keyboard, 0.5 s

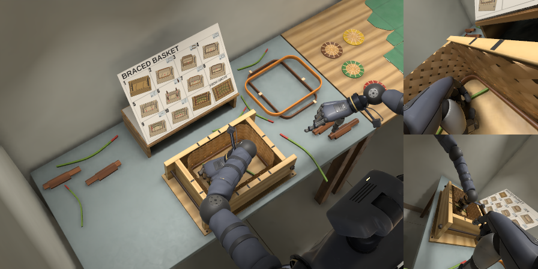R 424 1447 893, -31 95 -6, -93 -31 -19, 70, tips 15 -11 123, 15 103 124, 7 43 75, -10 42 64, -21 39 59. L 35 1634 807, -8 99 7, 95 6 31, 5, tips 18 -32 107, 18 -61 108, 6 -43 74, -10 -40 66, -22 -39 59. Base. Camera 2410, 0 86 52, 100 0 0

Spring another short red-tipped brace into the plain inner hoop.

R> d37 w28 i5 e14 l3 x27 thumb 0 24 2 index 0 -18 1 ring 0 -1 1 L> r52 index 0 0 -1
